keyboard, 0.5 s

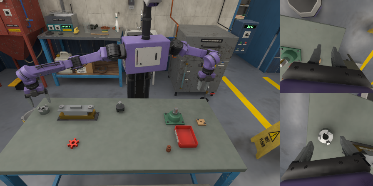R -612 639 737, 1 100 0, 90 -1 43, 85. L 444 575 852, 0 100 0, 100 0 2, 34. Base. Camera 722, 2 59 80, 100 -3 0

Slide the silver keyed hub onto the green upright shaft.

R> f6
